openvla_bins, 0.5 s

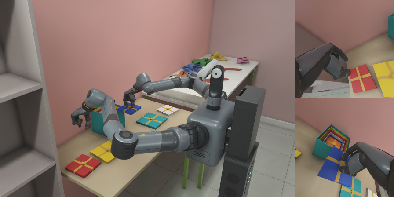R -117 42 1690, 0 91 41, -77 -27 58, 8, tips 17 29 124, 25 65 125, 6 44 69, -13 41 62. L -344 146 1371, -1 91 42, 94 15 -30, 17, tips 16 -23 123, 26 -69 125, 6 -44 74, -13 -40 66. Base. Camera 1698, 1 -91 -42

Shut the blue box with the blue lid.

45 110 140 129 126 127 0 128 128 128 128 128 128 128 128 128 128 128 128 128 128 128 128 128 128 45 128 128 128 128 128 128 128 128 128 128 128 128 128 128 128
